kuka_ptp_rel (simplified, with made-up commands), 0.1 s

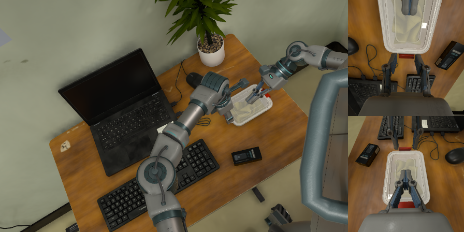R joints 78 57 -91 80 -36 59 -93, 536 -234 68, 4 83 -55, 100 -3 2, 0. L joints 93 -7 -99 57 -85 77 -28, 541 -129 73, 0 -8 -100, -100 3 -1, 45. Torso joints 280. Camera 109 80 1072, 47 -5 -88, -49 -84 -22

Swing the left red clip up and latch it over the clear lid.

R: GRIP(0.5)
L: PTP_REL {A1 0.50, A2 -0.45, A3 -0.18, A4 -0.35, A5 0.05, A6 0.93, A7 -0.07}
L: GRIP(52.9)
